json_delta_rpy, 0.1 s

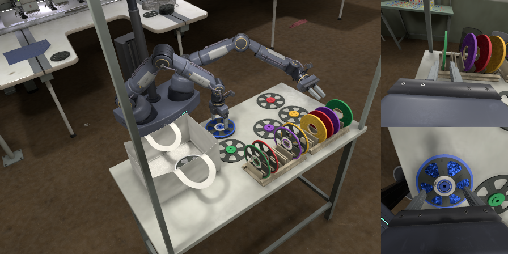R 397 127 28, 0 1 -100, 99 -14 0, 95. L 722 550 106, 91 -15 -38, -17 -99 0, 26. Base. Camera 1311 -748 1051, -62 46 -63, 66 74 -11

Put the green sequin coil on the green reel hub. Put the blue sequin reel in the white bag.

{"right": {"position": {"x": 0.1, "y": 0.4, "z": 0.2}, "grip": 1.00}}
